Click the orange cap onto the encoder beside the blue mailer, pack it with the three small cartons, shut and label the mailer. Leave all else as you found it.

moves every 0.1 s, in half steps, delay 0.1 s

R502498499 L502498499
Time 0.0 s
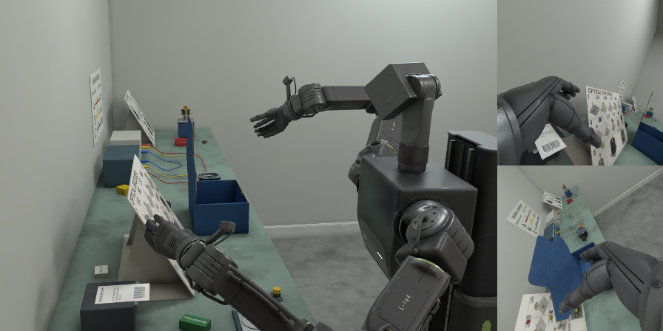C516 R508578632406535498514542590081t513490603i518589604m503590605r489590602l476588586e613563640 L465610502497529596591541491081t513510603i518411604m503411605r489410602l476412586e548634422

R502494499 L502494499
R503486500e498488501 L502486499e500488500
R503474500e500474500 L503474500e500474500
R504458499e500458500 L503458500e500460500
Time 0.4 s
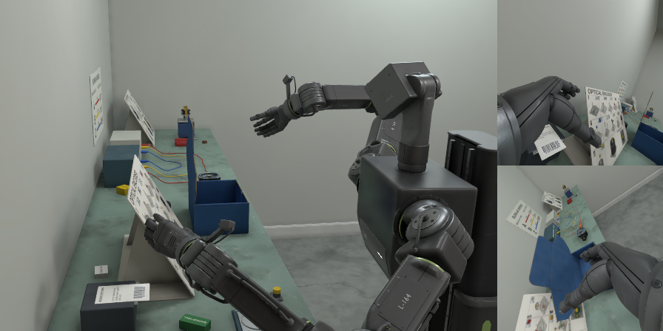C516 R507577632406535498514542590081t513490603i518589604m503590605r489590602l476588586e613562640 L465609502497529596591541491081t513510603i518411604m503411605r489410602l476412586e548633422

R503444498e499448498 L503444500e498448501
R503434498e499444498 L502434499e497442500
R502436499e497444500 L502436499e497442500
R502442499e498446501 L503442498e500446500
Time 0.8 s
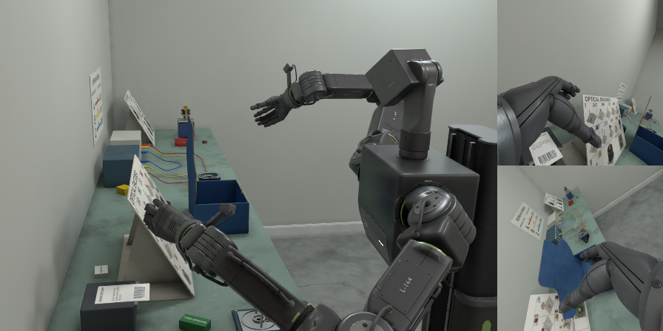C516 R508568632406535498514542590081t513490603i518589604m503590605r489590602l476588586e613555640 L465600502497529596591541491081t513510603i518411604m503411605r489410602l476412586e547625422

R503446500e498446501 L503446498e500448500
R503446500e498446501 L503446500e500446500
R503444500e500444500 L503444500e498446501
R502442499e498444501 L503442500e498444501
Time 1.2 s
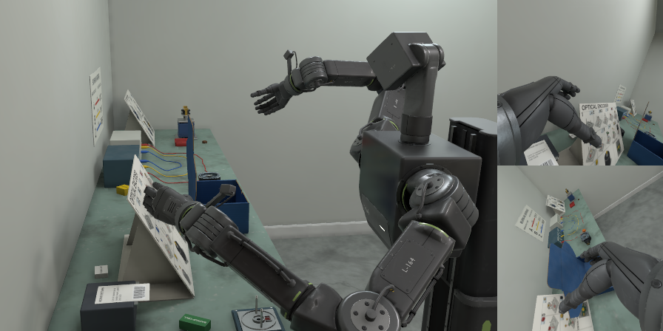C516 R508559632406535498514542590081t513490603i518589604m503590605r489590602l476588586e613546640 L465591502497529596591541491081t513510603i518411604m503411605r489410602l476412586e547616421

R502442499e498444501 L502442499e498446501
R503444498e498444501 L502444499e500446500
R503446498e500444500 L502446499e500446500
R504446499e500444500 L502446499e500446500
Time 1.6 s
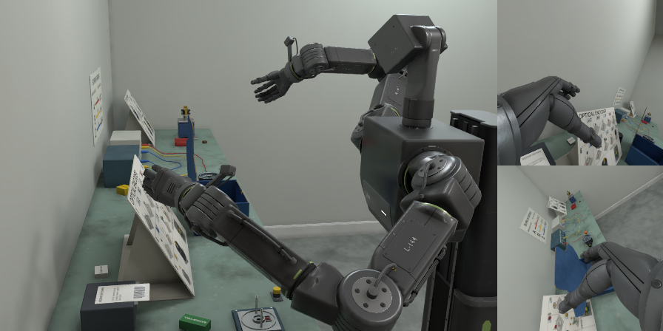C516 R507550632406535498514542590081t513490603i518589604m503590605r489590602l476588586e613537640 L465582502497529596591541491081t513510603i518411604m503411605r489410602l476412586e547607421

R503444500e498444501 L503444498e500446500
R503444500e498444501 L504444499e500446500
R502446499e498444501 L503446500e501448502
R502454499e498446501 L503454500e502452503
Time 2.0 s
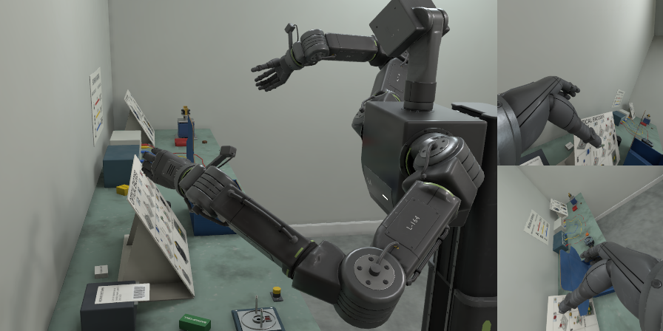C516 R508541632406535498514542590081t513490603i518589604m503590605r489590602l476588586e613528640 L465573502497529596591541491081t513510603i518411604m503411605r489410602l476412586e547598421

R503466498e500458503 L502466499e502464503
Le501478502
hold
R503496500
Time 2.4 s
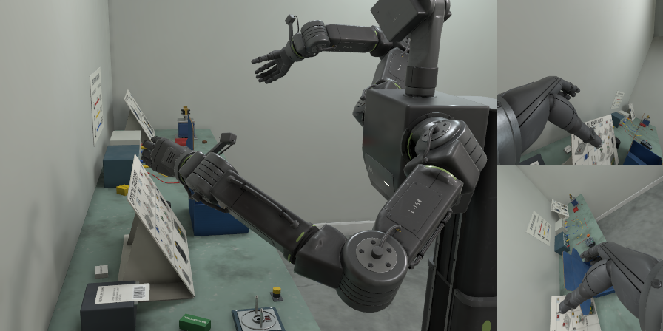C516 R508536632406535498514542590081t513490603i518589604m503590605r489590602l476588586e613521640 L465568502497529596591541491081t513510603i518411604m503411605r489410602l476412586e548592422

hold
hold
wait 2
B499496500
B497489501
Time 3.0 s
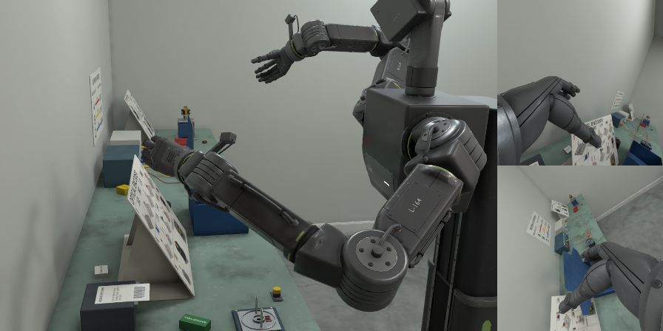C516 R508536632406535498514542590081t513490603i518589604m503590605r489590602l476588586e613521640 L465568502497529596591541491081t513510603i518411604m503411605r489410602l476412586e548591422

B495482502
B493477503
B491471503
B489464503
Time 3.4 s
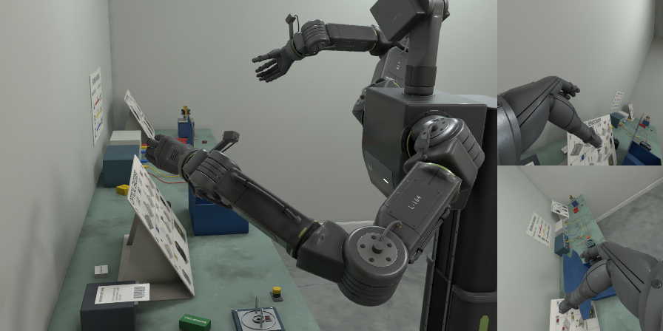C516 R508536638406535497513542590081t513490603i518589604m503590605r489590602l476588586e614521647 L467568507496529596591541491081t513510603i518411604m503411605r489410602l476412586e550591428

B488459504
B487454505
B485449505
B484445505
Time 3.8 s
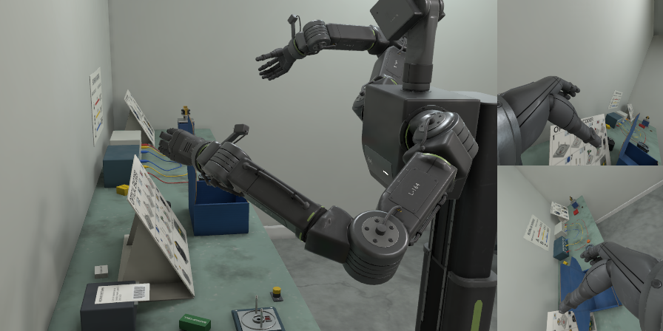C516 R511535654406535496512542590081t513490603i518589604m503590605r489590602l476588586e616521665 L471568523495529596591541492081t513510603i518411604m503411605r489410602l476412586e555591445

B483442506
B482439506
B481436506
B481434507
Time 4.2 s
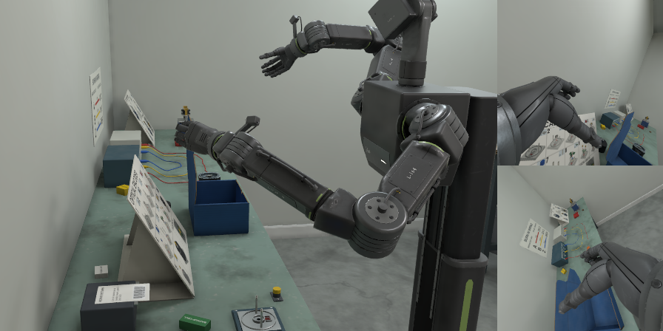C516 R514536679406535495511542590081t513490603i518589604m503590605r489590602l476588586e619521691 L476568547494529596591541494081t513510603i518411604m503411605r489410602l476412586e562591470

B481433507
B481433507
B481433506
B481434506
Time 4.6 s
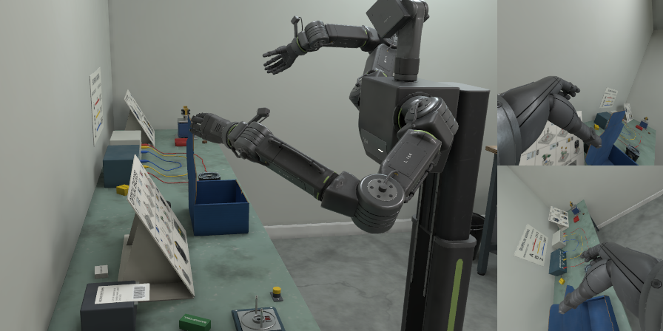C516 R517536707407535493509542590081t513490603i518589604m503590605r489590602l476588586e622521721 L482568574492529595591541496081t513510603i518411604m503411605r489410602l476412586e569591499

B481435507
R503498498 B481437507
B482440506
B484443505
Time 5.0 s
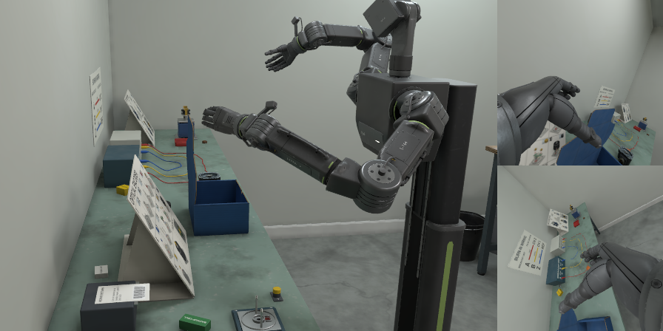C516 R519536734407535491507542590081t513490603i518589604m503590605r489590602l476588586e624521750 L487568601490529595591541498081t513510603i518411604m503411605r489410602l476412586e575591527

B485447505
B486451505
B487456505
B489461504
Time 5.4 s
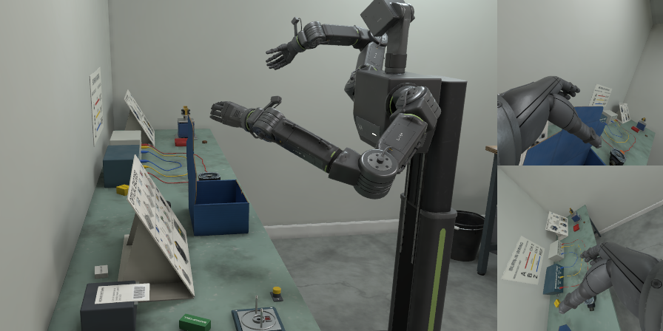C516 R521536757407535489505542590081t513490603i518589604m503590605r489590602l476588586e625521774 L491568623488529595591541499081t513510603i518411604m503411605r489410602l476412586e580591551

B490467503
B492473502
B494479502
B496486502
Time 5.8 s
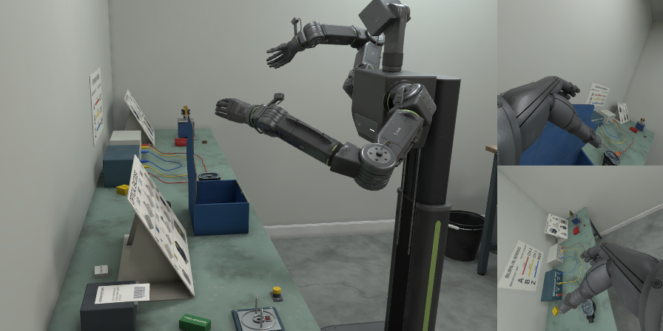C516 R522536771407535488504542590081t513490603i518589604m503590605r489590602l476588586e626521789 L493568637487529595591541500081t513510603i518411604m503411605r489410602l476412586e583592565

B497492501
hold
hold
hold
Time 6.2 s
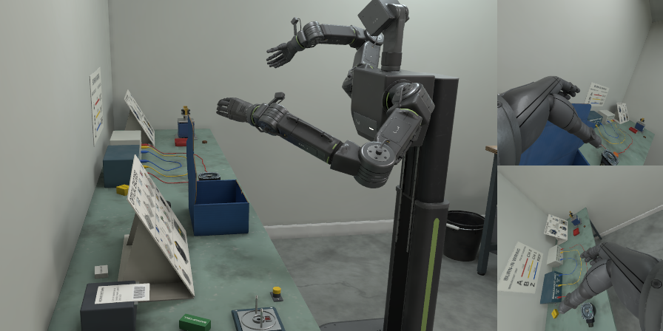C516 R522536775407535488504542591081t513490603i518589604m503590605r489590602l476588586e626521794 L494568641487529595591541500081t513510603i518411604m503411605r489410602l476412586e584592570

hold
hold
hold
hold
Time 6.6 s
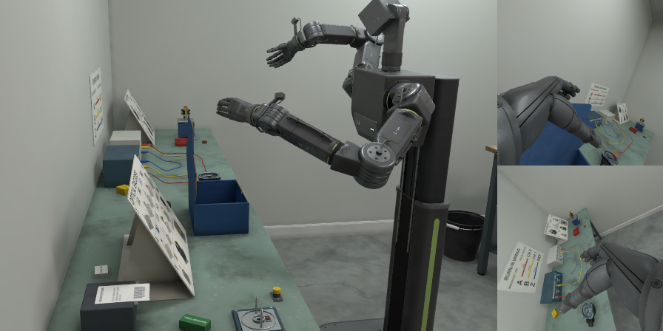C516 R522536775407535488504542591081t513490603i518589604m503590605r489590602l476588586e626521794 L494568641487529595591541500081t513510603i518411604m503411605r489410602l476412586e584591570

hold
hold
hold
hold
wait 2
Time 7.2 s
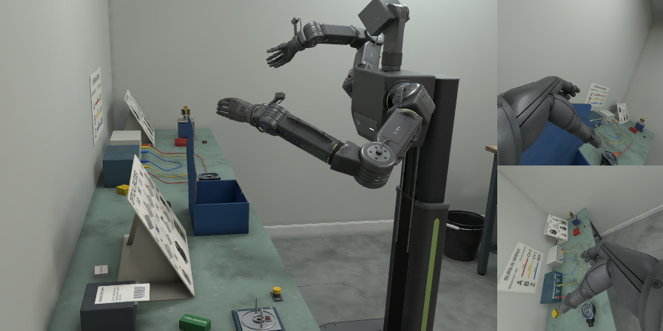C516 R522536775407535488504542591081t513490603i518589604m503590605r489590602l476588586e626521794 L494568641487529595591541500081t513510603i518411604m503411605r489410602l476412586e584591570

hold
R500502497497498500500
R494508487489494498500
R485518471476488497500e481508511
R474530452458482495500e470514516
R464538430437474493500e457522523
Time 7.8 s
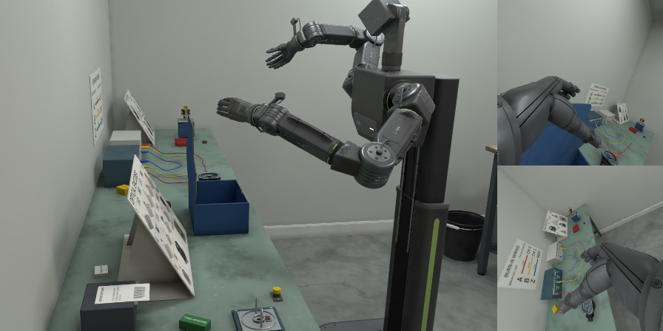C516 R521537773408535484502547588081t513490603i518589604m503590605r489590602l476588586e625522795 L494568641487529595591541500081t513510603i518411604m503411605r489410602l476412586e584591570

R456538406417468492500e446534531
R452530385397464492500e434544534
R449514370377464491500e424556538
R446488367358466489500e411570537
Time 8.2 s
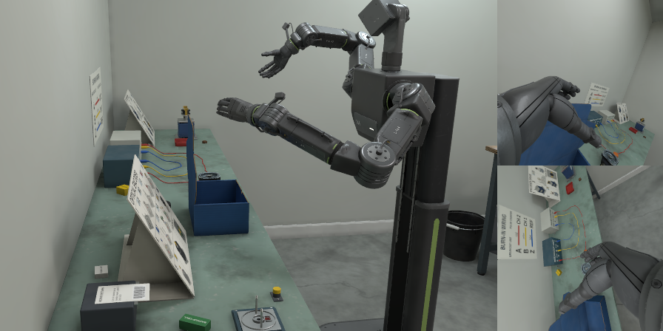C516 R514543758414526457493579561081t513490603i518589604m503590605r489590602l476588586e617526799 L494568641487529595591541500081t513510603i518411604m503411605r489410602l476412586e584591570

R440458376340474487500e404580533
R429434401324484481500e397592528
R411420442312496472500e392604519
R388424493306510462500e389616509
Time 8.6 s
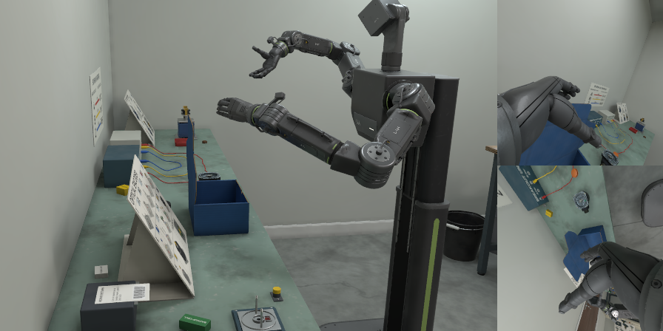C516 R505538737423485438496598481081t513490603i518589604m503590605r489590602l476588586e602537804 L494568641487529595591541500081t513510603i518411604m503411605r489410602l476412586e584591569

R362450543302526450500e391626498
R339498588305540436500
R324560618311554425500
R323634628327568409500e399640453
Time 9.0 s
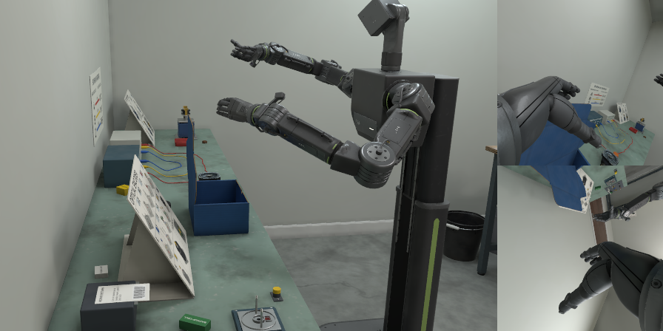C516 R484527741411459483505528404081t513490603i518589604m503590605r489590602l476588586e585556805 L494568641487529595591541500081t513510603i518411604m503411605r489410602l476412586e584591569

R343704607350572393500e403638438
R382766558375562373500e413630427
R434802500394544359500e424618422
R486798463407526355500e440594427
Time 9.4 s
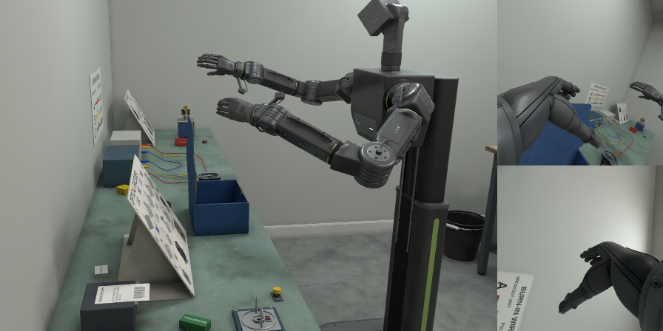C516 R456555762408521532461450422081t513490603i518589604m503590605r489590602l476588586e570577797 L493568641487529595591541500081t513510603i518411604m503411605r489410602l476412586e584591569

R529764458413514365500e461568444
R554710477419512381500
R565656506424516402500
R563610524432522420500
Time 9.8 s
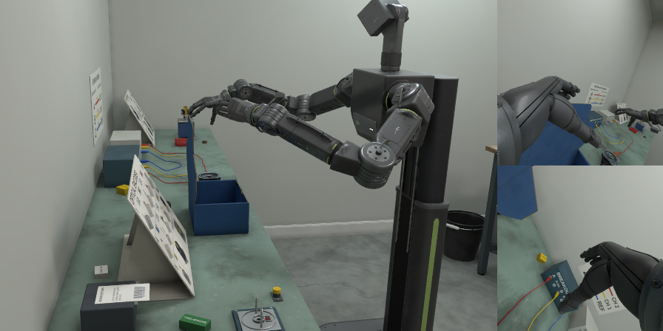C516 R458602757456589512418466453081t513490603i518589604m503590605r489590602l476588586e563590788 L493568641487529595591541500081t513510603i518411604m503411605r489410602l476412586e584591569

R556576532443522435500e507496507
R547550528453520450500
R536530524465516464500
R525516514476512476500
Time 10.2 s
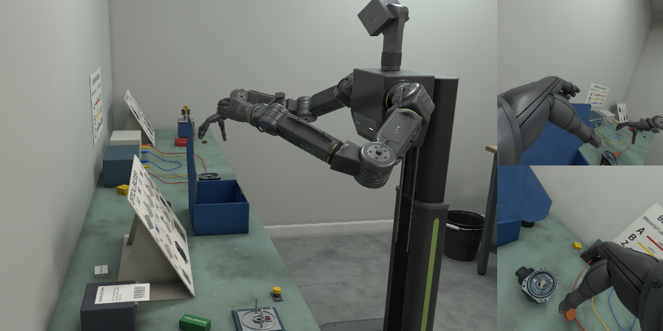C516 R468618760494598481405489471081t513490603i518589604m503590605r489590602l476588586e565590789 L494568641487529595591541500081t513510603i518411604m503411605r489410602l476412586e584591569

hold
R507502503
hold
hold
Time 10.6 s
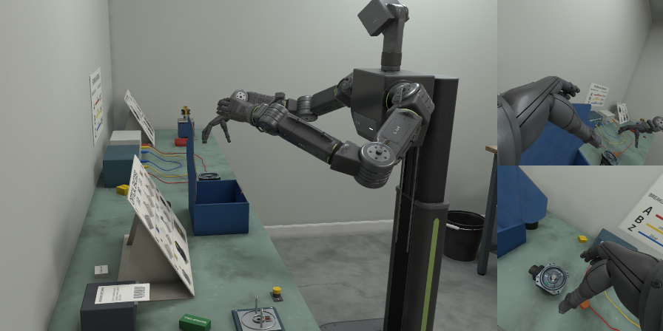C516 R471620762503596471403497477081t513490603i518589604m503590605r489590602l476588586e565590789 L494568641487529595591541500081t513510603i518411604m503411605r489410602l476412586e584591569

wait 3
R505496497
hold
R506496498
hold
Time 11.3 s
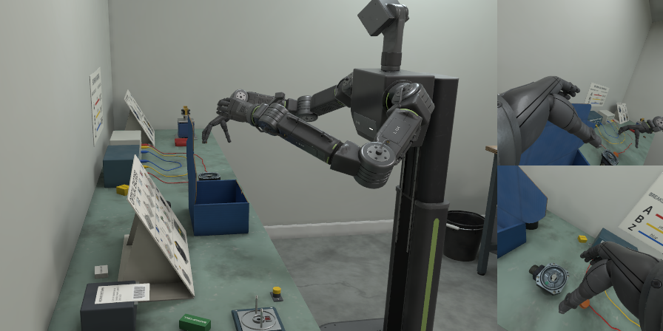C516 R471620762504596471403497477081t513490603i518589604m503590605r489590602l476588586e566590789 L494568641487529595591541500081t513510603i518411604m503411605r489410602l476412586e584591569

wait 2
Ri500501500
Rt500496498i500506497m500503498r500501500
Rt499488494i500513493m500510495r500506497l500503498
Rt499483490i500518489m500515491r500513492l500506496
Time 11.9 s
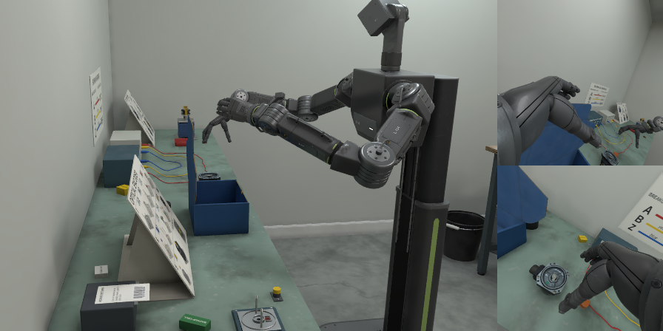C516 R472620762504596471403497477081t513489603i518590604m503590605r489590602l476588586e566590790 L494568641487529595591541500081t513510603i518411604m503411605r489410602l476412586e584591569

Rt499484489i500517487m500517488r500515490l498513489
Rt500490491i500512490r500515489l498514487
Rt501495494i500506493m500507494r500510492
hold
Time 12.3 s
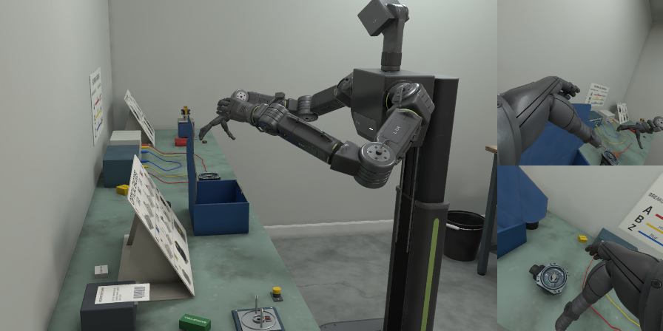C516 R472620762504596471403497477081t512471592i518607593m503608593r489606592l475599577e566590790 L494568641487529595591541500081t513510603i518411604m503411605r489410602l476412586e584591569

Rl499503496
R499506498t500504504i500495504m500495504r500494504l501497503
R492530496500502500500r500494504
R484558491t500504504i500495504m500495504r500495504
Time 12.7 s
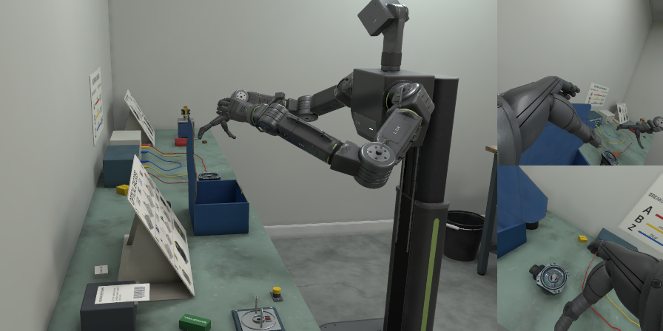C516 R471620762504596471403497477081t513470590i518609590m503610592r489610589l475603572e566590789 L494568641487529595591541500081t513510603i518411604m503411605r489410602l476412586e584591569

R476584490500504500500i500499500m500499500
R473596489500506500500t500508505i500495503m500497501
R473596489t500501500i500499501m500499501
R479578490501504502500t500505502i500496502m500497501
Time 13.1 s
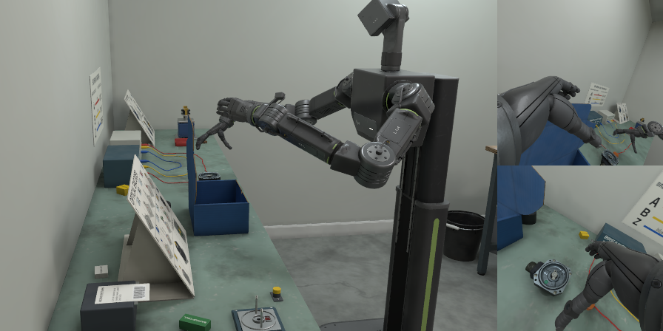C516 R468632761503595470402497479081t513475595i518604594m503605595r489605592l476599577e563595785 L494568641487529595591541500081t513510603i518411604m503411605r489410602l476412586e584591569

R488548494t500496497i500502499m500501500
Rt500498499m500501500
hold
hold
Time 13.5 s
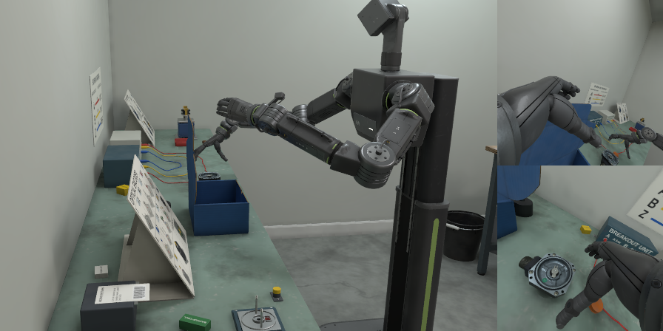C516 R465642760503595470402497481081t513475594i518604595m503604596r489605592l476599577e561599780 L493568641487529595591541500081t513510603i518411604m503411605r489410602l476412586e584591569

hold
R503506483
R504514468
R506526449
